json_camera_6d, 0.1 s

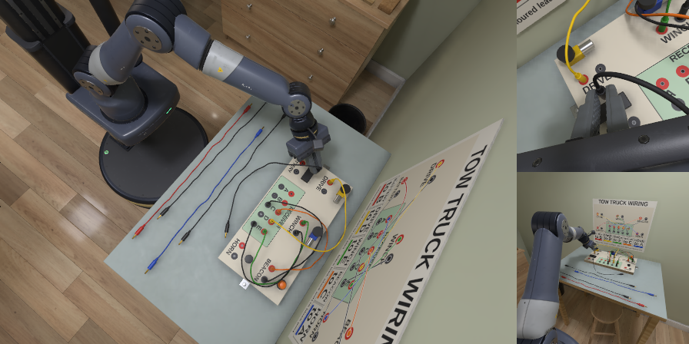R 167 -13 782, 34 71 61, -80 56 -21, 10. Base. Camera 831, 7 -31 -95
{"arm": {"position": [0.167, -0.013, 0.782], "rotation": [0.491, 0.421, -0.763, -0.803, 0.559, -0.207], "gripper": 0.010}, "base": [0.000, 0.000, 0.000]}

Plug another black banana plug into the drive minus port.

{"arm": {"position": [0.180, 0.021, 0.805], "rotation": [0.510, 0.364, -0.779, -0.779, 0.579, -0.240], "gripper": 0.000}, "base": [0.000, 0.000, 0.000]}
